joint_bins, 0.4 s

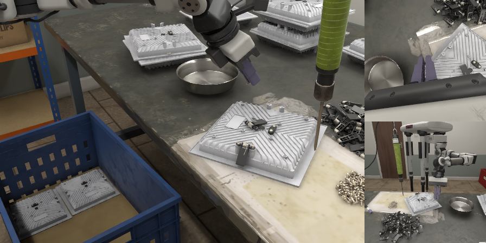R joints 0 87 87 100 118 71 -51, 648 -492 81, 34 -43 -83, -79 -61 -1, 5. Torso joints 546. Camera -71 -542 417, 82 23 -52, 25 -97 -3

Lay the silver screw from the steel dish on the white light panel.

145 124 132 127 136 122 125 15 128
